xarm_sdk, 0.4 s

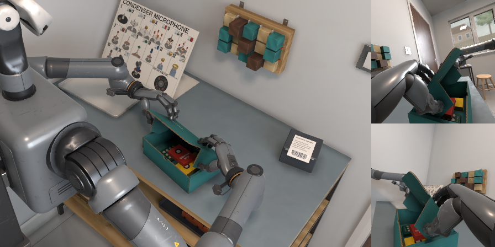R 488 -187 133, 0 82 -58, 60 46 66, 54, tips 16 12 124, 27 84 125, 6 81 124, -15 76 121. L 506 8 136, -15 -73 -66, -47 64 -60, 56, tips 16 -11 123, 27 -83 124, 6 -83 124, -16 -83 121. Camera -245 -700 1059, 58 47 -67, 67 -74 7
right.set_servo_cartesian([487.6, -186.7, 132.8, 131.2, -29.1, 156.7])
right.set_gripper_position(479)
right.move_thumb(16.5, 11.7, 123.6)
right.move_index(26.9, 84.0, 124.9)
right.move_middle(5.6, 80.6, 124.4)
right.move_ring(-15.2, 76.4, 121.0)
left.set_servo_cartesian([506.2, 8.1, 136.0, -137.6, -26.3, -165.6])
left.set_gripper_position(494)
left.move_thumb(16.4, -10.6, 122.9)
left.move_index(26.8, -82.8, 124.1)
left.move_middle(5.6, -83.0, 124.3)
left.move_ring(-15.8, -83.2, 121.1)

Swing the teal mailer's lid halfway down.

right.set_servo_cartesian([480.0, -194.2, 127.8, 120.5, -37.0, 151.5])
right.set_gripper_position(675)
right.move_thumb(17.7, -3.1, 123.5)
right.move_index(28.1, 97.3, 124.9)
right.move_middle(5.6, 94.0, 124.3)
right.move_ring(-16.4, 94.3, 120.9)
left.set_servo_cartesian([505.9, 7.3, 136.0, -137.5, -26.3, -165.6])
left.set_gripper_position(478)
left.move_thumb(17.3, -11.9, 124.0)
left.move_index(27.2, -82.0, 124.4)
left.move_middle(5.6, -82.7, 124.3)
left.move_ring(-15.9, -83.0, 121.0)
